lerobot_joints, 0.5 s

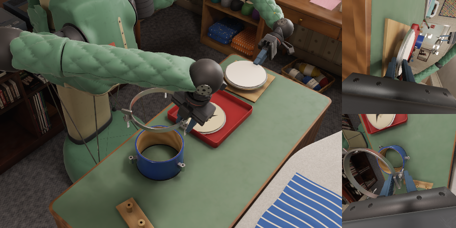R joints -37 141 43 88 -43 98 -56, 752 -330 1114, -26 1 -97, 96 -4 -26, 28. L joints 98 74 -101 110 -22 57 9, 678 297 902, -4 -93 -37, -2 -37 93, 17. Torso joints 451. Base. Camera 1177 -961 1926, -42 56 -71, 79 61 1
{"right_j1.pos": -36.8, "right_j2.pos": 140.7, "right_j3.pos": 43.4, "right_j4.pos": 88.3, "right_j5.pos": -43.3, "right_j6.pos": 98.3, "right_j7.pos": -56.4, "right_grip.pos": 25, "left_j1.pos": 97.9, "left_j2.pos": 74.0, "left_j3.pos": -101.0, "left_j4.pos": 110.2, "left_j5.pos": -22.3, "left_j6.pos": 57.2, "left_j7.pos": 8.9, "left_grip.pos": 15, "t1.pos": 451.1, "forward.pos": 0.0, "left.pos": 0.0, "turn_left.pos": 0.0}

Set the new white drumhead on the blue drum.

{"right_j1.pos": -37.0, "right_j2.pos": 140.8, "right_j3.pos": 43.4, "right_j4.pos": 87.9, "right_j5.pos": -42.9, "right_j6.pos": 98.8, "right_j7.pos": -56.5, "right_grip.pos": 0, "left_j1.pos": 96.5, "left_j2.pos": 74.1, "left_j3.pos": -98.5, "left_j4.pos": 109.6, "left_j5.pos": -16.6, "left_j6.pos": 58.2, "left_j7.pos": 6.8, "left_grip.pos": 0, "t1.pos": 451.1, "forward.pos": 0.0, "left.pos": -0.1, "turn_left.pos": 0.0}
